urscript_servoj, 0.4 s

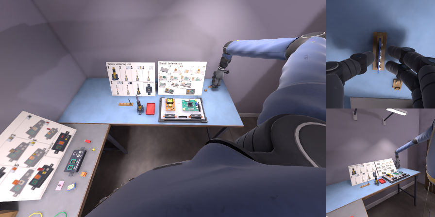R joints 90 67 -117 67 -66 10 -65, 705 -818 820, -1 0 -100, -92 39 1, 19, tips 0 -22 177, 15 20 178, -15 20 178. Torso joints 765. Base. Head -22 54. Camera 124 -38 1571, 54 -21 -81, -37 -93 0
servoj([1.5733, 1.1764, -2.0399, 1.1695, -1.1438, 0.1761, -1.1345])
rq_move(223)
set_thumb([0.000, -0.022, 0.177])
set_index([0.015, 0.020, 0.178])
set_middle([-0.015, 0.020, 0.178])
set_torso([0.765])
set_base([0.000, 0.000, 0.0000])
set_head([-0.3843, 0.9437])

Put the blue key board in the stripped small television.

servoj([1.5690, 1.1777, -2.0389, 1.1703, -1.1379, 0.1747, -1.1338])
rq_move(231)
set_thumb([0.000, -0.018, 0.177])
set_index([0.015, 0.016, 0.178])
set_middle([-0.015, 0.016, 0.178])
